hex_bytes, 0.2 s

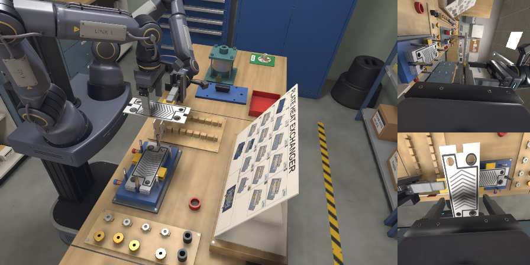R -121 515 700, 1 100 0, -23 0 -97, 92. L -73 545 745, -23 0 -97, 0 -100 0, 3. Base. Camera 756, 3 67 74, 100 -4 0

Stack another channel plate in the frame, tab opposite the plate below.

7FD8078A5800800800297800800800800800800FFF800800800
